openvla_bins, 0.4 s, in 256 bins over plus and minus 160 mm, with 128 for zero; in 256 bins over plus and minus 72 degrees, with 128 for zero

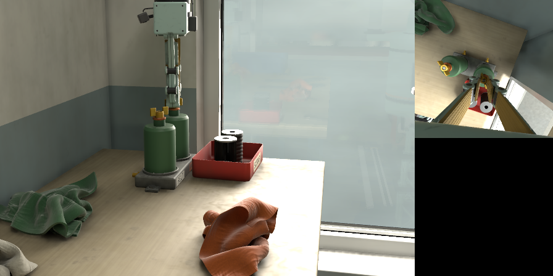R -88 -105 1443, 0 97 24, 5 -24 97, 19. Base. Camera 436, 0 -97 -24

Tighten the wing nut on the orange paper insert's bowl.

128 128 127 128 128 127 64 128 128 128
